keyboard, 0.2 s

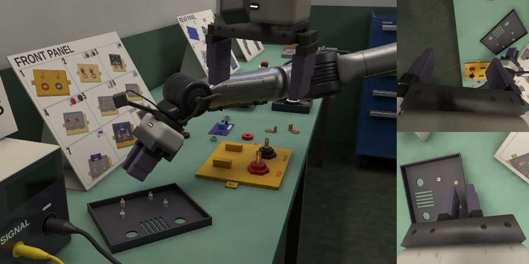R -120 346 739, -57 76 -31, -47 0 88, 18. L 71 116 501, -1 100 5, -84 -4 55, 94. Camera 410, 0 34 94, 100 0 0

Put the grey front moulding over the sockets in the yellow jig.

R> a1
